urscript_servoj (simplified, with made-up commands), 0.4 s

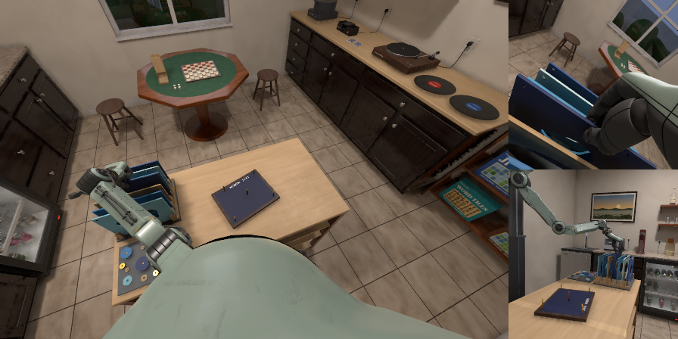R joints -46 36 68 -24 -69 35, 641 493 246, 10 2 -99, 97 22 10, 0, tips 18 47 148, 28 66 149, 7 66 149, -14 50 70. Torso joints 803. Base. Camera 103 -10 974, 59 -9 -80, -15 -99 0
servoj([-0.8069, 0.6323, 1.1941, -0.4153, -1.1970, 0.6137])
rq_move(255)
set_thumb([0.018, 0.047, 0.148])
set_index([0.028, 0.066, 0.149])
set_middle([0.007, 0.066, 0.149])
set_ring([-0.014, 0.050, 0.070])
set_torso([0.803])
set_base([0.000, 0.000, 0.0000])

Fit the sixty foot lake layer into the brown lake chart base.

servoj([-0.7283, 0.6270, 1.3764, -0.3238, -1.3814, 0.4654])
set_thumb([0.024, 0.084, 0.130])
set_index([0.026, 0.047, 0.141])
set_middle([0.006, 0.049, 0.140])
set_ring([-0.014, 0.050, 0.068])
set_base([0.000, 0.000, 0.0002])
